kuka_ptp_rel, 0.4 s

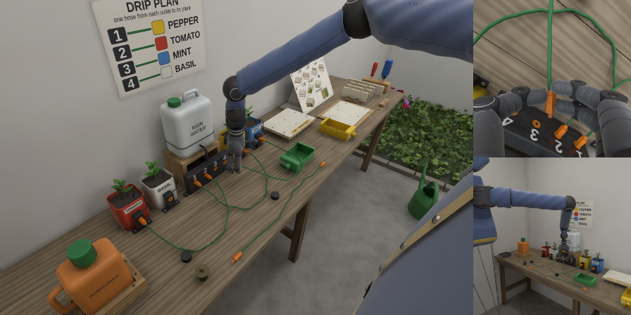R joints 88 33 -120 85 -58 0 15, 819 -250 849, 1 0 -100, -61 79 0, 6, tips 0 -18 159, 15 7 160, -15 14 160. Torso joints 867. Base. Camera 165 292 1566, 61 -51 -61, -65 -76 -2

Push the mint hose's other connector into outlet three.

PTP_REL {A1 -2.04, A2 -0.95, A3 3.69, A4 -2.15, A5 -2.27, A6 -0.37, A7 14.33}
GRIP(0.0)
SET_thumb({thumb_x 0.0, thumb_y 5.2, thumb_z -4.7})
SET_index({index_x 0.0, index_y -4.0, index_z -2.9})
SET_middle({middle_x 0.0, middle_y -4.1, middle_z -3.6})
